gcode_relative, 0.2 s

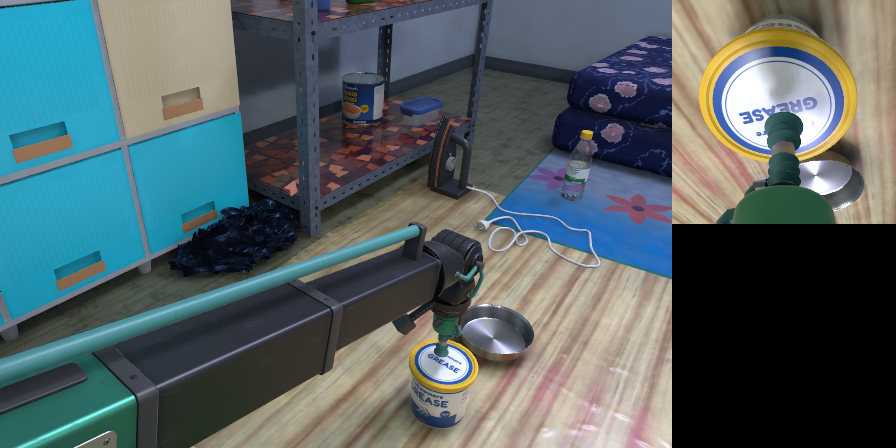R 43 -839 133, 0 0 -100, 100 -3 0, 40. Camera -254 -231 766, 57 -65 -51, -75 -66 0

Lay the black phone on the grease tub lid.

G91 G1 X33.1 Y16.9 Z18.7
